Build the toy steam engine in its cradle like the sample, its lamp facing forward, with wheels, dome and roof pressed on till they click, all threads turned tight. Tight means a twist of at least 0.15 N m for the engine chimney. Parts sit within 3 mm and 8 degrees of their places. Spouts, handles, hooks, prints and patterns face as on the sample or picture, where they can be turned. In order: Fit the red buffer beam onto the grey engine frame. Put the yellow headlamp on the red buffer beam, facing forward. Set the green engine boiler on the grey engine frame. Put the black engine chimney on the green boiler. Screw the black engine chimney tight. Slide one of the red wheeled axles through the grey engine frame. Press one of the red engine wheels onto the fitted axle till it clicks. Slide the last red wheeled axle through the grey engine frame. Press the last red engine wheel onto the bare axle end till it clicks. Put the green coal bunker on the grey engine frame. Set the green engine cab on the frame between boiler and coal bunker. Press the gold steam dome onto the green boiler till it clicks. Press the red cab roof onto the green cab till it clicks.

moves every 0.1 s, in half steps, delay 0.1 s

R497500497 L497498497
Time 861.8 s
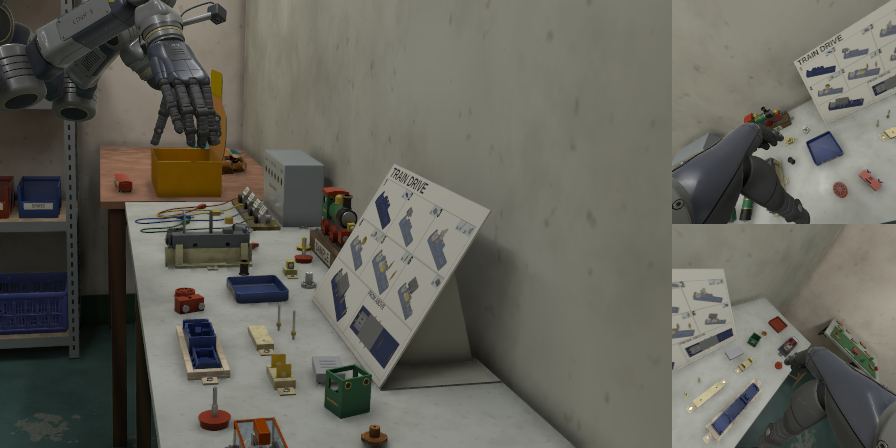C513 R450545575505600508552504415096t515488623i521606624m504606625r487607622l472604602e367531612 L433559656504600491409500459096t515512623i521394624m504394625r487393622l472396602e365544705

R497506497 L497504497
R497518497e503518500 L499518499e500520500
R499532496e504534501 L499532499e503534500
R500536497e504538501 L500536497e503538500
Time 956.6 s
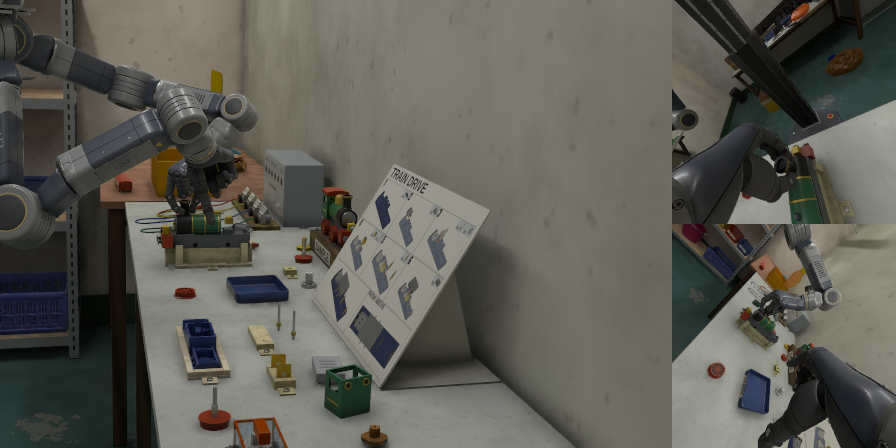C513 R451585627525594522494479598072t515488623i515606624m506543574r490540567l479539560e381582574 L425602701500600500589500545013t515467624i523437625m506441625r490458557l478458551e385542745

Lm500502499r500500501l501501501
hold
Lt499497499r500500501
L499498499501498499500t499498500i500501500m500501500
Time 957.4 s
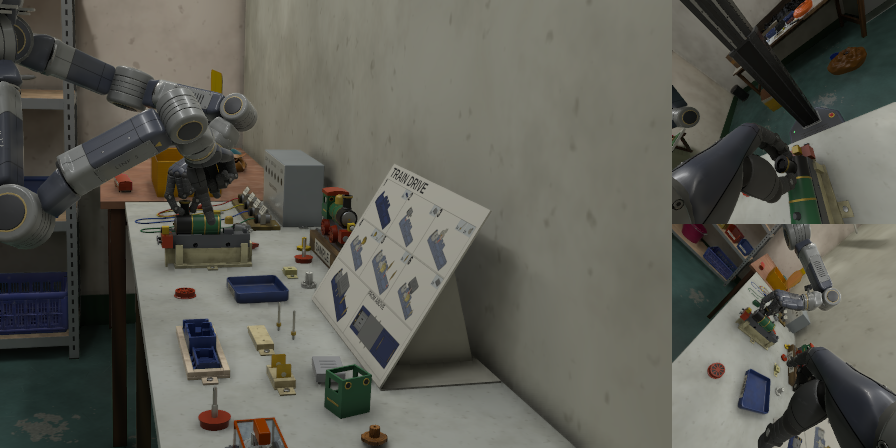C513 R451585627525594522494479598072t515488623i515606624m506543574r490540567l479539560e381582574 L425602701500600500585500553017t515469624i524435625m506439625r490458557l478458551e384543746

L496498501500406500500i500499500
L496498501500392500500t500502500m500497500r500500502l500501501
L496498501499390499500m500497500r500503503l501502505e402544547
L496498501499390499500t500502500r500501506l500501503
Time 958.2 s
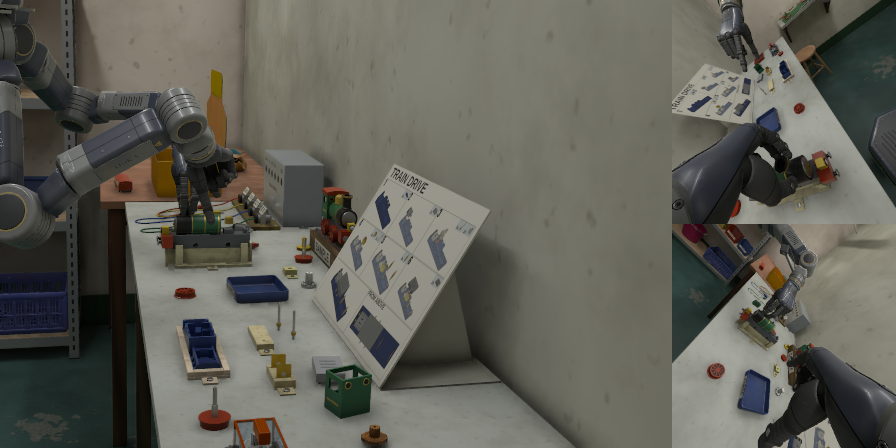C513 R450584627525594522494479598072t515488623i515606624m506543574r490540567l479539560e381582574 L425602702500600501457499590024t515473624i524434625m506434625r490460562l478461556e348558763

L497500497499404499500r500500502l500500501
L499500499499402499500r500500502l500500501
L499498499500396500500
L500498497501390501500l500499501
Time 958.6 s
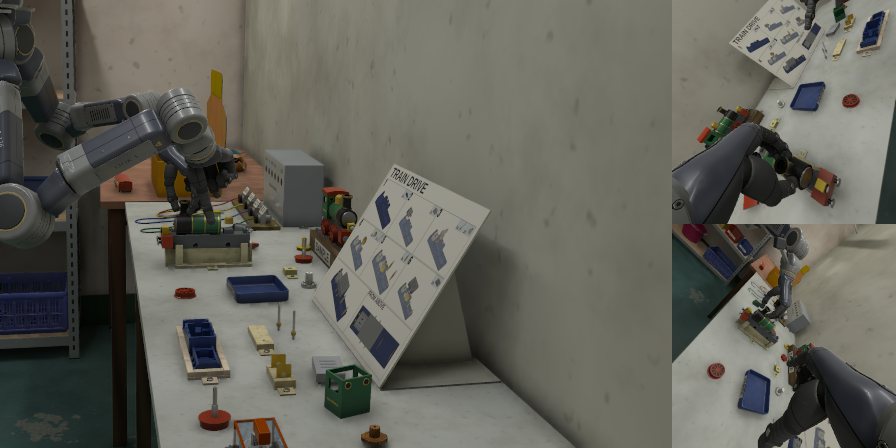C513 R451584627525594522494479598072t515488623i515606624m506543574r490540567l479539560e381582574 L424602701500600500404500527024t515473624i524434625m506434625r490460565l479462558e339568757

L500500500501386501500
L499502501503390500500l500499501e566534425
L497502500503408500500
L497502500501430501500
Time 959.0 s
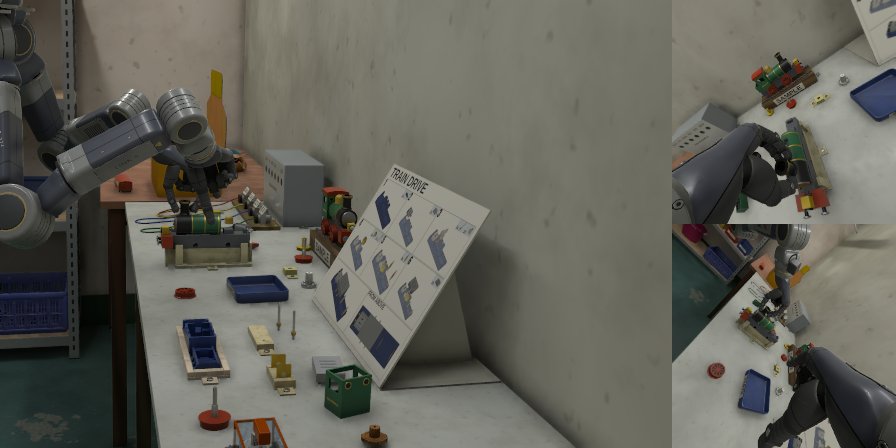C513 R451585627525594522494479598072t515488623i515606624m506543574r490540567l479539560e381582574 L425601701501600500414501448024t515473624i524434625m506434625r490460566l479461559e347580740

L497502500501460501500
L497500500501486501500
L496500501
hold
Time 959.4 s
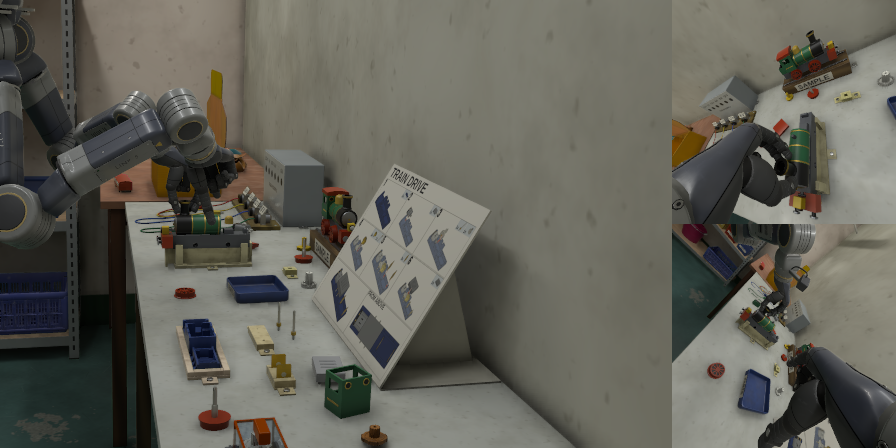C513 R451585627525594522494479598072t515488623i515606624m506543574r490540567l479539560e381582574 L425602701500600500430500428024t515473624i524434625m506434625r490460566l479461560e354581733

hold
hold
L499500501500506500500t500496500i500505500m501505500
L499498501500514500500
L497500500500532500500t500496500i500505500m500505500e479496522
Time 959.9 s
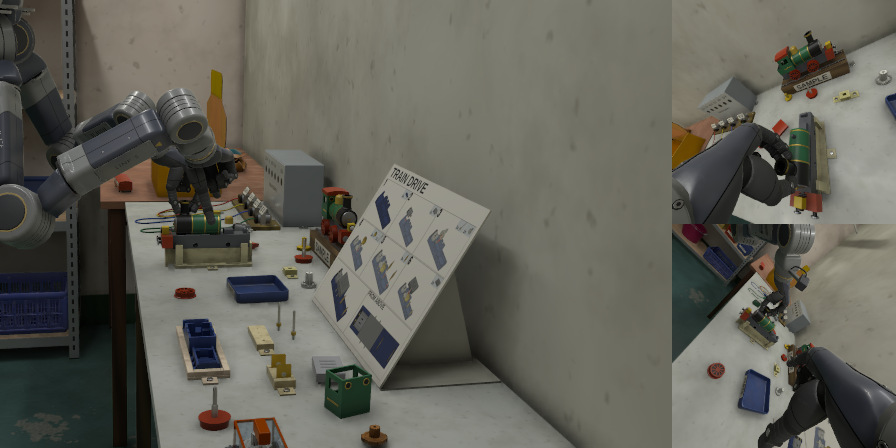C513 R451585627525594522494479598072t515488623i515606624m506543574r490540567l479539560e381582574 L425602701500600500428500431020t515471624i524436626m506436625r490460566l479461560e354581734

L497500500500552500500t500496500i500503500
L497500503500580500500t500499499m500501499e444490549
L497500503500600500500t500497499i500502499m500502499r500499498l500500498
L497500503500608500500t499496499r500500497e452454579
